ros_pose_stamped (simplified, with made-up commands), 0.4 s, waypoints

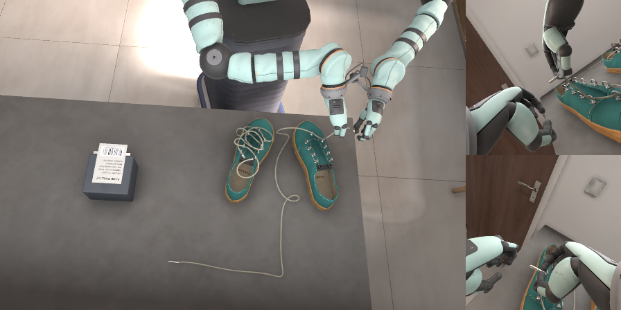R 557 89 129, 14 30 -94, 95 -31 5, 0, tips 14 31 90, 16 44 91, 6 38 54. L 569 149 89, 36 -40 -84, -84 25 -48, 7, tips 15 -25 90, 15 -54 92, 6 -36 62. Base. Camera 917 -356 1014, -36 14 -92, 23 97 6
right_pose: {position: {x: 0.5571, y: 0.0893, z: 0.1294}, orientation: {x: -0.794, y: -0.584, z: -0.149, w: 0.080}}
right_gripper: {position: 0.0000}
right_thumb: {thumb_x: 0.0144, thumb_y: 0.0313, thumb_z: 0.0904}
right_index: {index_x: 0.0159, index_y: 0.0438, index_z: 0.0913}
right_middle: {middle_x: 0.0058, middle_y: 0.0376, middle_z: 0.0543}
left_pose: {position: {x: 0.5695, y: 0.1492, z: 0.0888}, orientation: {x: -0.545, y: 0.790, z: -0.278, w: 0.034}}
left_gripper: {position: 0.0073}
left_thumb: {thumb_x: 0.0147, thumb_y: -0.0251, thumb_z: 0.0904}
left_index: {index_x: 0.0150, index_y: -0.0535, index_z: 0.0917}
left_middle: {middle_x: 0.0056, middle_y: -0.0365, middle_z: 0.0616}
base: {forward: 0.0000, left: 0.0000, turn_left: 0.000}

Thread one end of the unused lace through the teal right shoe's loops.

right_pose: {position: {x: 0.5548, y: 0.0795, z: 0.2194}, orientation: {x: -0.759, y: -0.615, z: -0.214, w: -0.024}}
right_thumb: {thumb_x: 0.0149, thumb_y: 0.0352, thumb_z: 0.0888}
right_index: {index_x: 0.0171, index_y: 0.0403, index_z: 0.0894}
right_middle: {middle_x: 0.0058, middle_y: 0.0369, middle_z: 0.0538}
left_gripper: {position: 0.0077}
left_thumb: {thumb_x: 0.0148, thumb_y: -0.0251, thumb_z: 0.0904}
left_middle: {middle_x: 0.0056, middle_y: -0.0365, middle_z: 0.0618}
base: {forward: 0.0001, left: -0.0002, turn_left: 0.001}
